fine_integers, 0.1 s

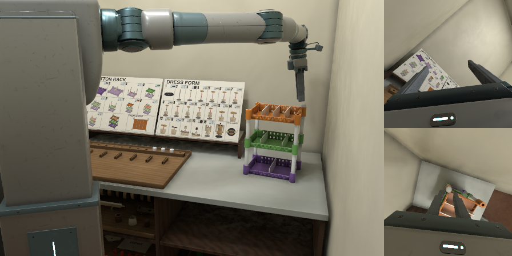R 293 -948 323, -4 -13 -99, -93 36 0, 34. L 524 67 347, 74 -56 37, -57 -25 78, 128. Base. Camera -1023 -166 624, 93 -22 -28, -23 -97 0
29344,-94785,32347,17138,-25015,1198,3395,52419,6706,34745,12819,2281,13081,12800,0,0,0

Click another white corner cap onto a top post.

32237,-89719,32800,15823,-25901,1004,3394,52441,6719,34724,12821,2286,13076,12800,2,-11,-1
